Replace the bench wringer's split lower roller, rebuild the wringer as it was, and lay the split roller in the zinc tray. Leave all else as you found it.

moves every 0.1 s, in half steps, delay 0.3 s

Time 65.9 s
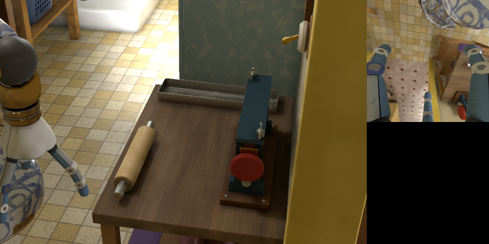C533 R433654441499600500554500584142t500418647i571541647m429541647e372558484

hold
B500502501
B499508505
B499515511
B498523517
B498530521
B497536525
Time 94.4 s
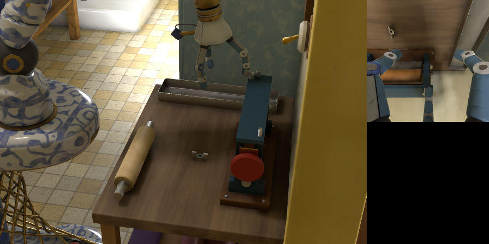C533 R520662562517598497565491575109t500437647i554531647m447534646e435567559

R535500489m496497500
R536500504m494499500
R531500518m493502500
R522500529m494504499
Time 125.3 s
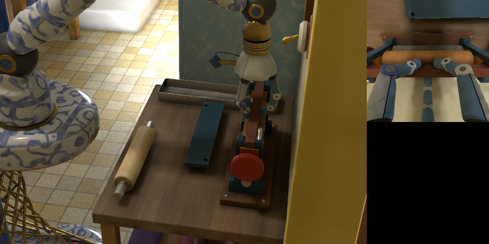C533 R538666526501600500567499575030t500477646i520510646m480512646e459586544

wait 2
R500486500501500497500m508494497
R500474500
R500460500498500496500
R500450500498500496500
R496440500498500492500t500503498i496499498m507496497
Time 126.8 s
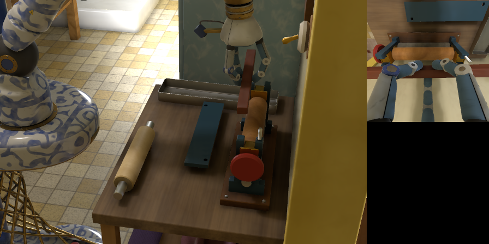C533 R531649533510599497567495574026t500480645i517508644m479512646e445573549

R458590541501500506500i494501498e508504521
R458590541501500506500
R461588538
R472574530502500504500
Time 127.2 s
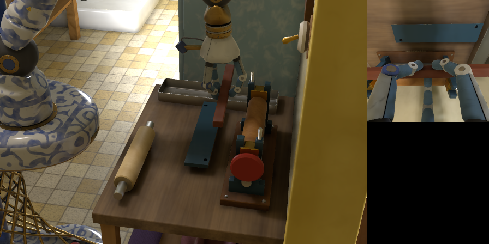C533 R519666544506600499567497574025t500480645i517508644m479512646e441571553

R484554517
R492530506501500502500
R496510502
Rt500502499i496503499m508495496
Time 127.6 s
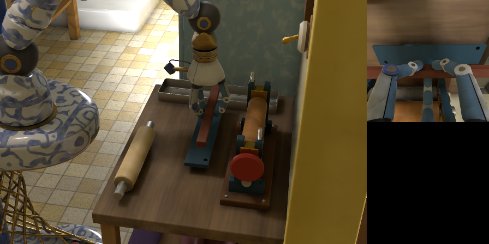C533 R511685552503600499567499574025t500480645i517508644m479512646e444573556

Rt500501500i497504500m506495497
hold
R499506498499500503500m507495497
R498514496500502504500i499499499m507497497
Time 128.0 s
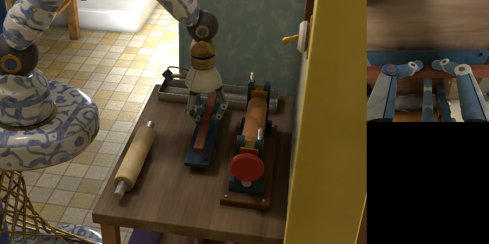C533 R510689553502600499567499574025t500480645i517508644m479512646e446574556

R499520498
R500522500
R500522500t500502499i497501500m506496498
R500518500t500503499i496501499
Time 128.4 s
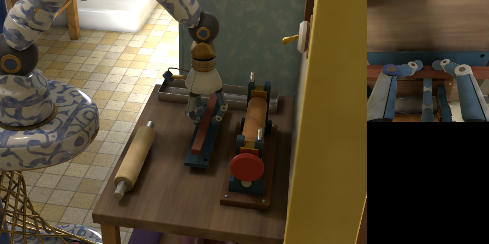C533 R510690552500600499567500574026t500480645i517509645m478512646e447575556

R500508500i495501498m507495497
Rt500504498i494500498m509494496
R499500498
Rt500505498i494500498m510493496
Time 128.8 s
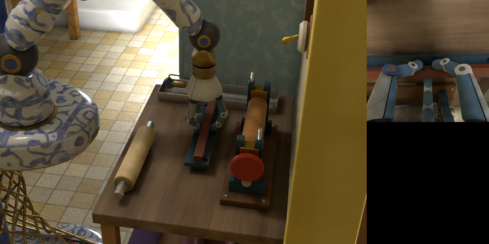C533 R510695552500600499568501574026t500480645i517508645m479512646e450577556

Rt500504499
hold
Rt500502499i497500499m505496498
Rt500500499i501500500m501500500
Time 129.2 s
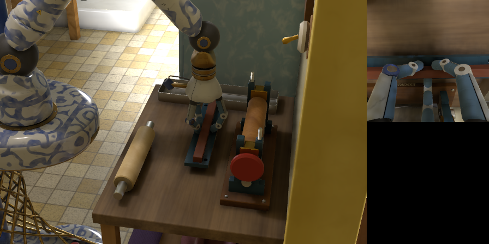C533 R510695552500600499568500574024t500481645i516508644m479512646e450577556

Rt500499500i501501500m499500500
Rt500498500i502501500m499501500
Rt500497500i502502500m498501499
Rt500497500i503502500
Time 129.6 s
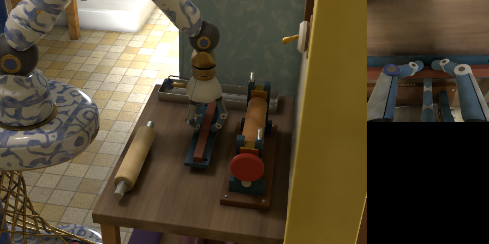C533 R510695552500600499568500574025t500481645i516507644m478513647e450577556

Rt500490501i508506501m493504500
Rt500490502i508506502m494503501
Rt500492501i507506502m496502501
hold
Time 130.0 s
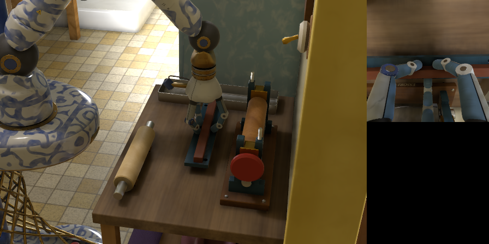C533 R510695552500600499568500574030t500478645i519509644m476514646e450577556

Rt500498500i503502501
hold
R501484502
R503456501i501501500
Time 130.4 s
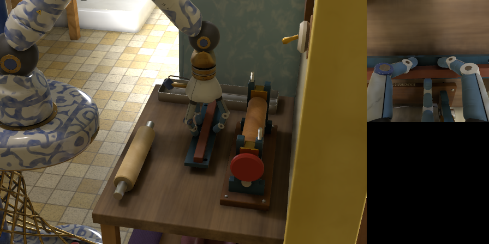C533 R510695552500600499568500574048t500468646i527516646m471516647e450577556

R507438501498494501500
R514438502498482501500
R522440504497470499500
R528438506498466496500
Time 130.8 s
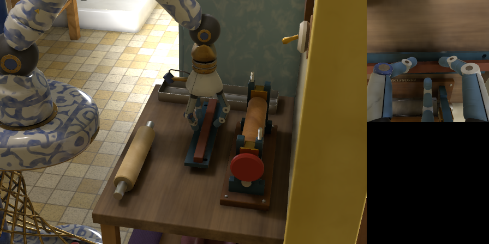C533 R510689552500600499567501574050t500467646i528516647m471516647e448575556

R529434508498464496500
R530432505497464499500
R530432505497464499500
R530436505498464496500
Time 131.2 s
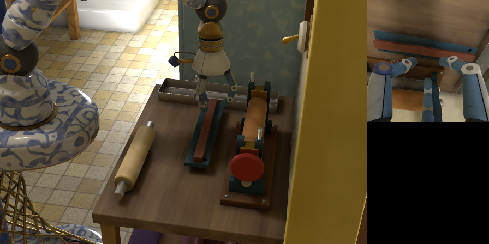C533 R516676553502600498550501587050t500467646i529517646m471516647e444572555

R528442506498464496500
R528446506496464497500
R525456505497464499500
R524464503499464498500
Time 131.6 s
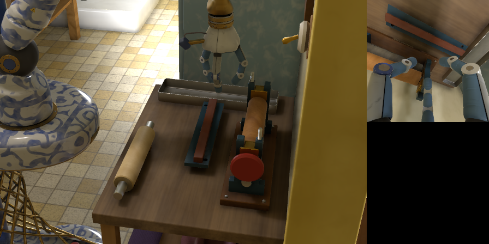C533 R522662554504600497525502597050t500467646i529517646m471516647e442572554

R532474506498464496500
R545488509498464496500
R550506510498464496500
R544528507498464496500
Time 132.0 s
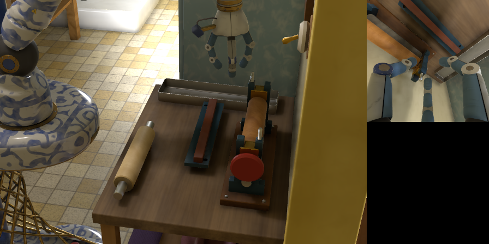C533 R528653555506600497498503600050t500467646i529517646m471516647e444572553

R530540507498472496500
R520546503499486498500
R510538502
hold
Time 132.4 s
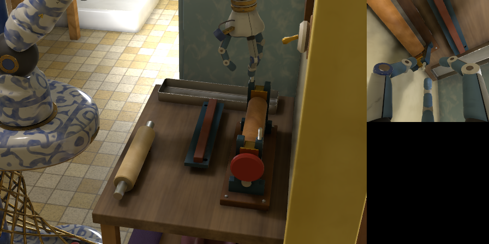C533 R537656558509600498472505596050t500467646i529517646m471516647e451578553

R500504500
hold
hold
R498508501
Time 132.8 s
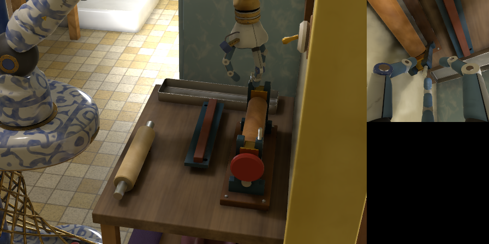C533 R539662558509600498468505595050t500467646i529517646m471516647e454581553

R498518501
R498528501e502502508
R498532501
R500530500
R499522498
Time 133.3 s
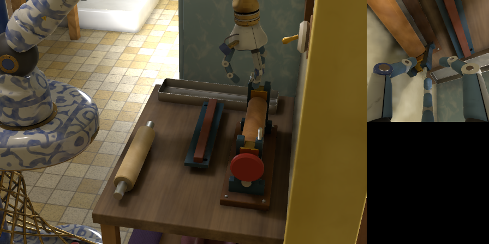C533 R539664558509600498469505595050t500467646i529517646m471516647e454581552

R499512498
hold
hold
Rt500502500i498499500m503498500
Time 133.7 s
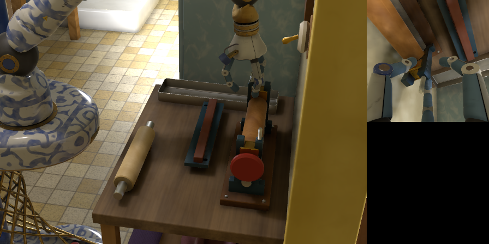C533 R539670558509600498469505595050t500467646i529517646m471516647e456582553

Rt500508500i493496500m508496500
Rt500511500i490494500m511494500
Rt500511500i490494500m511494500
Rt500506500i490494500m511493499
Rt500502499i499499499m503497498
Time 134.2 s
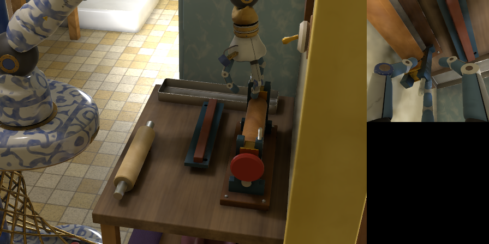C533 R539671558509600498469505595045t500470646i527516647m474515647e456582553

Rt500505497i497498497m507494495
Rt500509496i495497496m510492494
Rt500510496i494496496m511492494
hold
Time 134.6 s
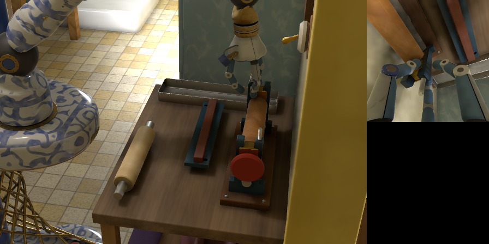C533 R539670558509600498469505595028t500475648i516509647m480513648e456582553

Ri498499499
Rm510491495
hold
R498498501
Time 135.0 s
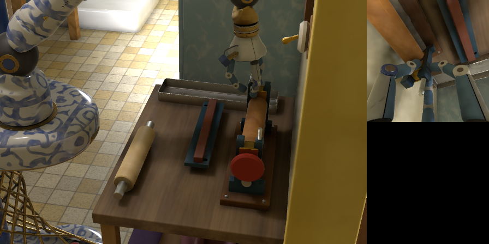C533 R539671558509600498469505595023t500477646i511506642m481513647e456582553

R500488500
R500476500
R500464500
R500454500
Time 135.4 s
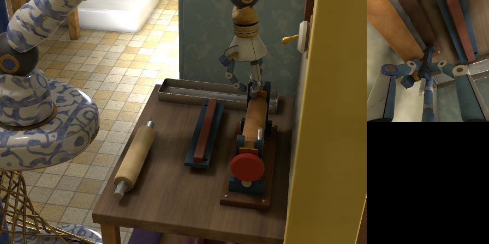C533 R539671558509600498469505595023t500477646i511506642m481513647e456582553

R500438500
R498426501m509490495
R492422502
R482428505499500498500
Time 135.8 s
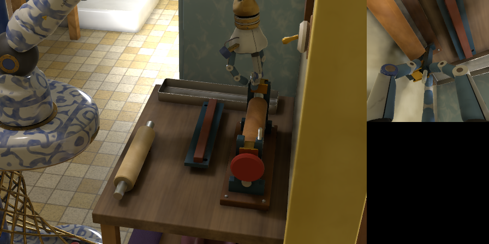C533 R539664558509600498469505595023t500477646i511506642m481513647e454581553

R454456516t500508497m507488495
R427488528500500496500
R417522531500500496500
R419548530498500496500
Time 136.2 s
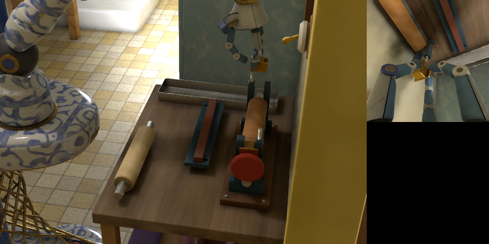C533 R538648558510599498469505595023t500477646i511506642m482514647e450577553

R426568526498500496500
R433576523499500494500
R439580522499500494500
R442582523m506487495
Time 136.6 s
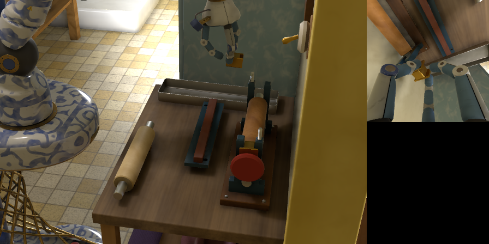C533 R522652564513599497469507595023t500477646i511506642m482513647e435567555

R444584522498500496500
R443584520500500496500
R443582520500500496500
R448576517500500496500
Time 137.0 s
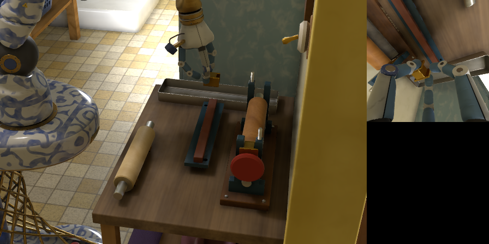C533 R508669569517598496469509595023t500477646i511506642m482513647e429565557

R463566515
R478550509499500498500
R490526503
R496508500
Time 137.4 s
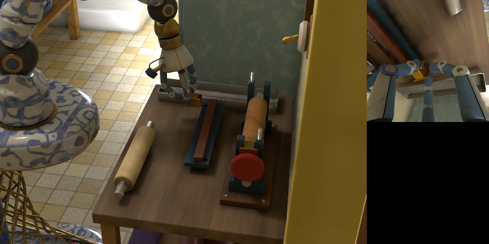C533 R497687573521598496470511595023t500476647i511506642m481512647e430565560

hold
hold
R500506500501500502500
R500516500502502504500
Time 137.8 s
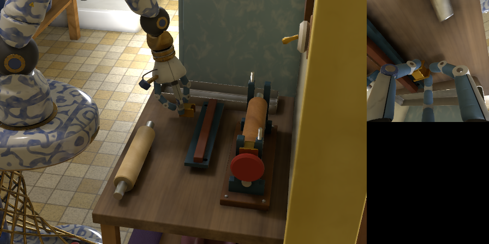C533 R493694575521598495470511595023t500476647i511506642m481512647e433567563

R500522500
R500524500
R497522499
R500518500
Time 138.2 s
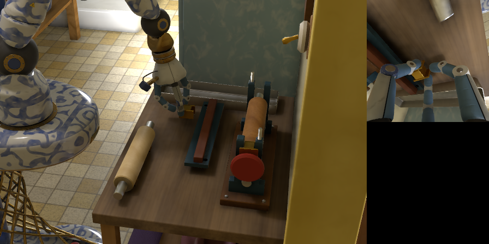C533 R493696575520598496470510595023t500476647i511506642m481512647e435568563

R500510500
hold
hold
hold
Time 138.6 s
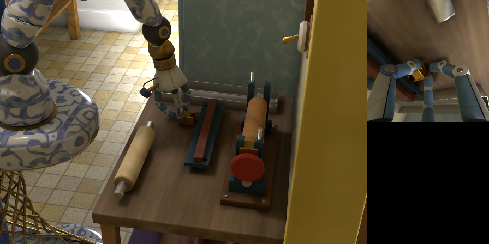C533 R493701575519598496470510595023t500476647i511506642m481512647e439570565

R500498500
hold
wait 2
R500500500t500506498m504494498
Rt500501500m501499500
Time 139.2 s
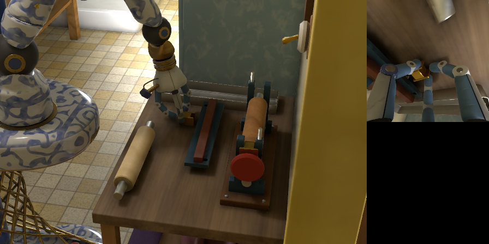C533 R493701575520598496470510595023t500476647i511506642m481512647e439570565

Rt500499500i501500500m499500500
Rt500498500i502501500m499500500
Rt500498499i503502500m498500499
Rt500497500m498501500
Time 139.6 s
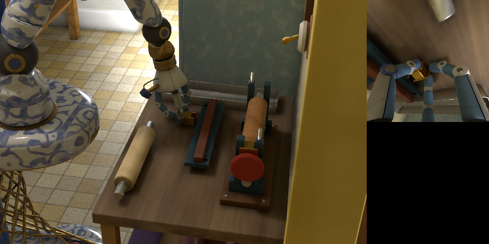C533 R493701575520598496471510595024t500476647i511506642m480513647e439570565

Rt500494500i509505502m494503500
Rt500496500i510506503m495502500
Ri510506504m497501500
Ri507504503
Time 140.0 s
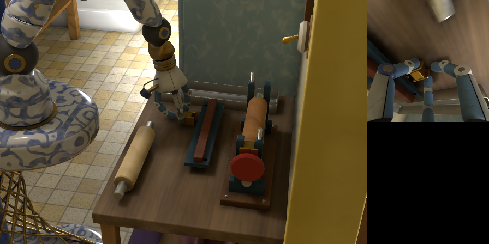C533 R493701575520598496471510595030t500473647i514508642m478514647e439570565

R501490497
R502464495
R506444481t500501500m501499499
R520442452501500502500m501499500
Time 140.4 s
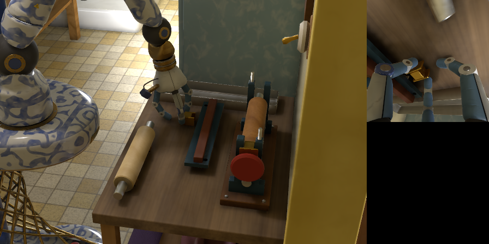C533 R493701575520598496471510595043t500469646i524514646m474516647e439570565

R532448426500500504500
R537450414501500506500
R536450412
R536452412500500504500
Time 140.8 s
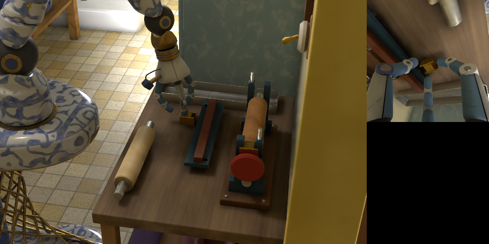C533 R496690568519598496471510595043t500470646i525515646m474515647e433566559

R538452411500500504500
R537452414
R537452414499500503500
R537452414500500504500
